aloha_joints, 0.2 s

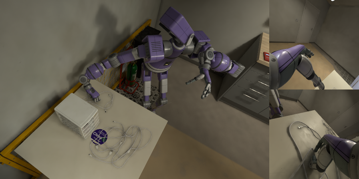R joints -12 46 52 47 101 -85 -126, 123 -627 0, 17 -8 -98, 71 70 7, 7, tips 17 31 106, 18 62 108, 7 44 74, -10 40 66. L joints 116 29 -62 130 -131 92 -45, 467 -56 499, 34 -75 -57, -92 -40 -1, 96, tips 15 12 123, 21 -106 124, 4 -106 125, -13 -107 122. Torso joints 447. Camera 902 -626 1231, -54 24 -80, 25 96 12
[2.033, 0.503, -1.089, 2.261, -2.294, 1.600, -0.791, 1.00, 0.015, 0.012, 0.123, 0.021, -0.106, 0.124, 0.004, -0.106, 0.125, -0.013, -0.107, 0.122, -0.212, 0.809, 0.907, 0.818, 1.767, -1.475, -2.202, 0.07, 0.017, 0.031, 0.106, 0.018, 0.062, 0.108, 0.007, 0.044, 0.074, -0.010, 0.040, 0.066, 0.447]

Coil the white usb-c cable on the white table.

[2.032, 0.503, -1.089, 2.261, -2.294, 1.600, -0.791, 1.00, 0.015, 0.012, 0.123, 0.021, -0.106, 0.124, 0.004, -0.106, 0.125, -0.013, -0.107, 0.122, -0.205, 0.809, 0.902, 0.810, 1.765, -1.473, -2.207, 0.07, 0.017, 0.031, 0.106, 0.017, 0.062, 0.108, 0.006, 0.044, 0.074, -0.010, 0.040, 0.066, 0.447]
